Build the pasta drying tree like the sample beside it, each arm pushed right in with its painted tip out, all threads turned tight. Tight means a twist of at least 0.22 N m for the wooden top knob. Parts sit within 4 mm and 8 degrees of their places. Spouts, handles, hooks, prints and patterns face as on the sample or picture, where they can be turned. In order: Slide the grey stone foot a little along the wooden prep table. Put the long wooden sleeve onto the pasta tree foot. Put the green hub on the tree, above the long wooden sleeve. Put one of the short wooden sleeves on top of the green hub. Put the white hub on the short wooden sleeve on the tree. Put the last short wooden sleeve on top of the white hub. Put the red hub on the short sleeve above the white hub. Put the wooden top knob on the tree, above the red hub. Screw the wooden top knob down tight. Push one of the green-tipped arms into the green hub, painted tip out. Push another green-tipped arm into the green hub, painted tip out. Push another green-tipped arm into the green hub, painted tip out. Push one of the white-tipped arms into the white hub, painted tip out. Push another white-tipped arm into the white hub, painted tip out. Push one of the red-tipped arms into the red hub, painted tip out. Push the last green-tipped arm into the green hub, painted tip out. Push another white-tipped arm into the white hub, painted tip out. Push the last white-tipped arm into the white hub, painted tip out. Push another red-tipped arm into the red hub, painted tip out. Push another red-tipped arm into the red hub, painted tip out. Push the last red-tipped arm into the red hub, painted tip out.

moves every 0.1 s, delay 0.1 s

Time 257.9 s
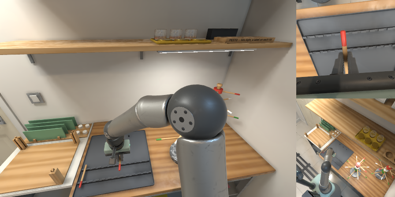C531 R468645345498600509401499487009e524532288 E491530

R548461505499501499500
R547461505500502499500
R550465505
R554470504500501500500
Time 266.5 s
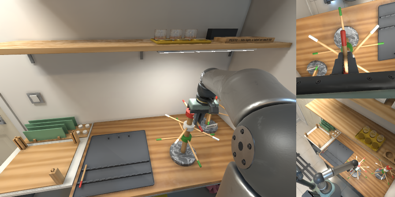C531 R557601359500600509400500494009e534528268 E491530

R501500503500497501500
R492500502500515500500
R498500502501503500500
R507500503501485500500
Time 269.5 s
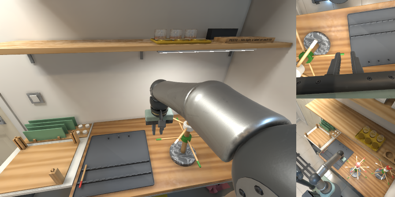C531 R503612350499600509401500489023e528528263 E491530

R444529494
R445530494
R445530493500499501500
R445531494
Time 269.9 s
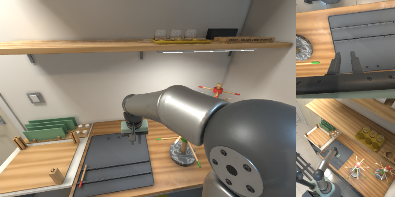C531 R481623348500600509401501487023e526529273 E491530

R445531494500499501500
R445532495500499500500
R446534495501499500500
R447535494
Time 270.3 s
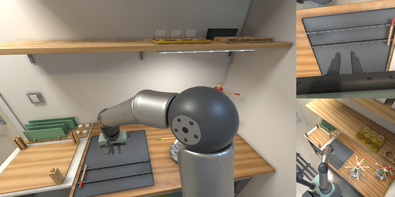C531 R456637345499600508401500486023e517534290 E491530

R448535493
R448536494
R449536494e461530525
R450535494
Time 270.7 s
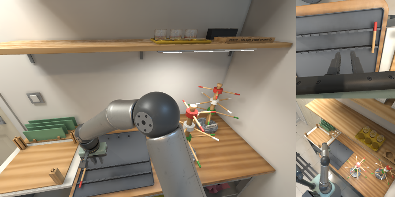C531 R430656342499600509401501485023e496548307 E491530

R452534495
R462527496
R476519498
R489509500
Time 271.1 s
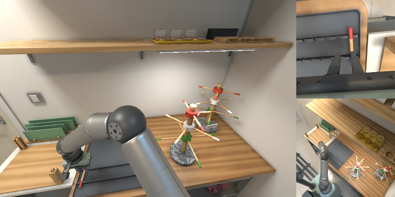C531 R412668339499600509401501485023e484558311 E491530

R497503500
hold
hold
hold
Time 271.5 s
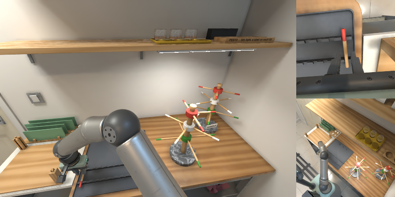C531 R409671339499600509401500485023e481561311 E491530

hold
hold
R501499501
hold
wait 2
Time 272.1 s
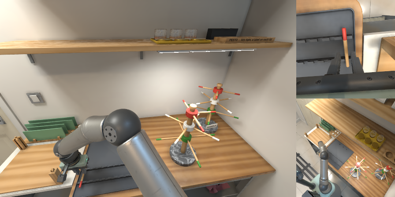C531 R410670340499600509401500485023e481560311 E491530

R500511500
R500521501
R499523502
R499519502
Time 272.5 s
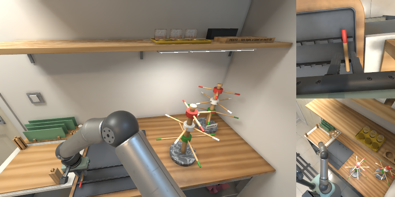C531 R410676340499600509401500485023e480563312 E491530

R500512501
hold
hold
R500500500500499500477
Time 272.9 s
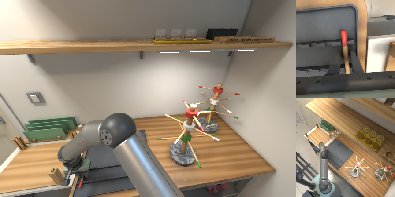C531 R409680340499600509401500485023e478565313 E491530

hold
R500500500
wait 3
R501490500
R504480501500501500500
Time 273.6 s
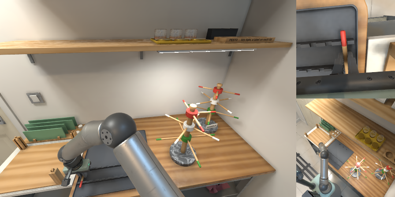C531 R409680340499600509401500485009e478565314 E491530

R518474505500502500500
R532473510499504500500
R543469513499509500500
R550467514499515500500
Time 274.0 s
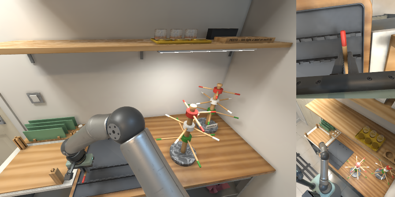C531 R420668343499600509401500490009e490554310 E491530

R552466514499520500500e539472488
R553467515498524500500
R553467515498525500500
R552467514499525500500
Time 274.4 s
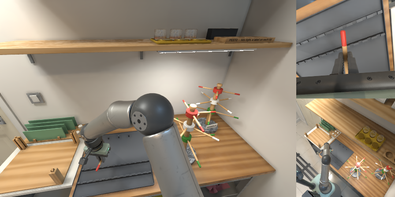C531 R443653350501600507403499522009e506542303 E491530

R552467514499526499500
R553468515499526499500
R553468515499525499500
R553468515500525499500
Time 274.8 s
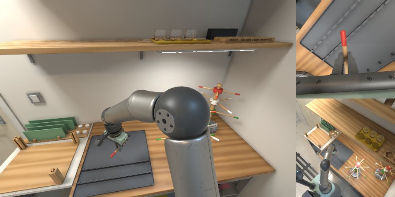C531 R467639356503600505419500558009e518535293 E491530

R552468516500525499500
R552468515500525499500
R553468515500526499500
R553468515500526499500
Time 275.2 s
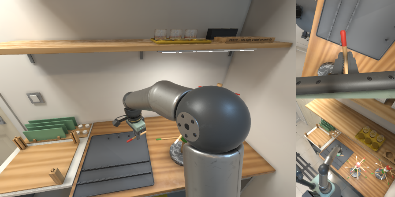C531 R487626362505600503443500582009e523532286 E491530

R553468515500524498500
R553469515501522498500
R553469515501518498500
R551471514500513499500
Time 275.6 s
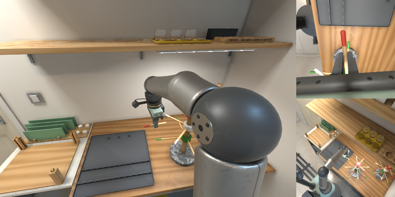C531 R511611369508600501478500598009e527531283 E491530

R541478511500508499500
R528485508
R514493504
R504498501500500500500
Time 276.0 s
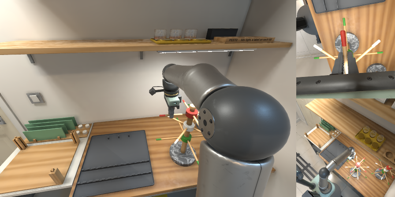C531 R529601374509600501491500600009e530531284 E491530

R500500500
hold
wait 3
R499501499
hold
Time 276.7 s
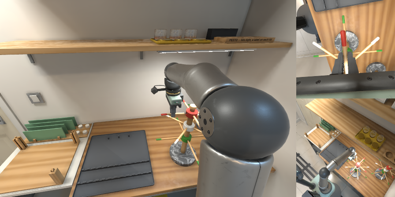C531 R530601374509600500491500600009e530531284 E491530

hold
hold
R504500500
R508499500500499500500
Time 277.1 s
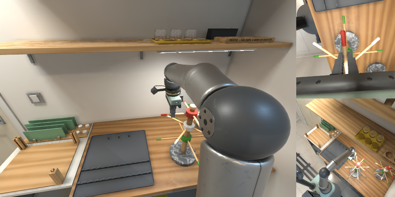C531 R530601374509600501491500600009e530531284 E491530

R508499501
R507500500500499500500
R506501497500493500500
R505500496500491500500
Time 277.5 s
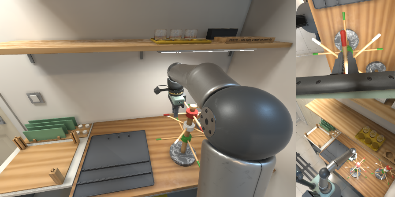C531 R534601373509600501486500599009e531531283 E491530

R503500504500508500500
R502500512500522499500
R503500502500502499500
R504500489500478500500
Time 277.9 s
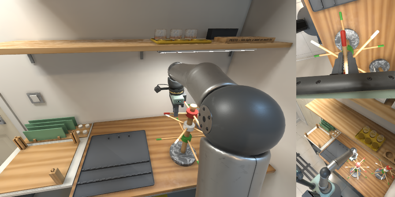C531 R534601375509600499499501600009e531531285 E491530

R503500497501495500500
R502501511500521499500
R502501503499505499500
R504500490500479500500
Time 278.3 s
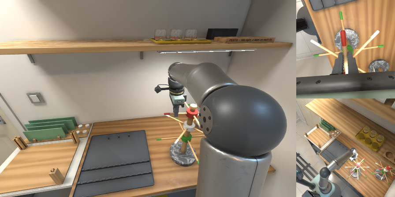C531 R535601374509600499494501600009e531531284 E491530

R503500498501496500500
R502500511500522500500
R502501503499504499500
R504500489500478499500
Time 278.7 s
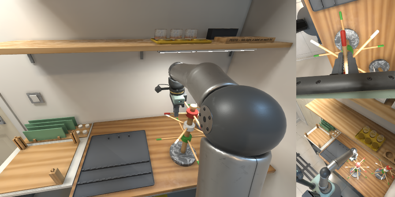C531 R535601375508600499498501600009e531531285 E491530

R504500498501496500500
R502500511500522500500
R502501503499505499500
R504500489500479499500
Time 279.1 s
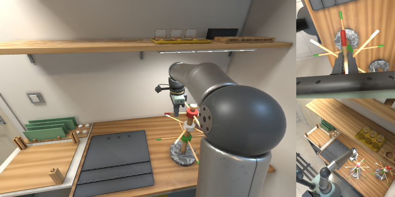C531 R535601375509600499498501600009e531531285 E491530

R504500497501496500500
R502500511500522500500
R503500503499505499500
R505500489500479500500
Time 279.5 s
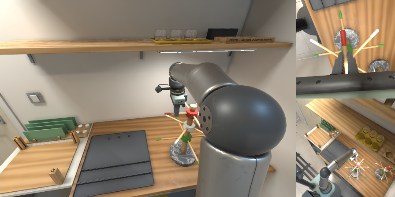C531 R535601375509600499498501600009e531531285 E491530

R504500497501496500500
R502500511500522499500
R502501503499505499500
R504500489500479500500
